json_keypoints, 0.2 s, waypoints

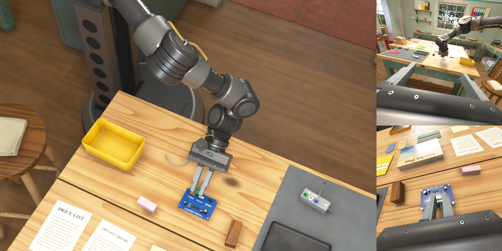R 538 -571 904, 0 -78 -63, -100 0 0, 15. L 504 58 1116, 16 -98 -14, -98 -15 -10, 110. Camera 803 -1188 2256, -24 49 -84, 90 44 0
{"right": {"points": [538.0, -477.1, 979.0, 555.2, -570.5, 903.7, 520.7, -570.5, 903.8]}, "left": {"points": [485.2, 175.4, 1133.0, 440.3, 48.6, 1109.8, 568.3, 67.6, 1122.4]}}

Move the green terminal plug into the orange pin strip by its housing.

{"right": {"points": [525.6, -477.9, 976.8, 535.1, -571.3, 901.5, 514.7, -571.3, 901.6]}, "left": {"points": [485.4, 175.5, 1133.1, 440.5, 48.7, 1109.8, 568.5, 67.8, 1122.4]}}
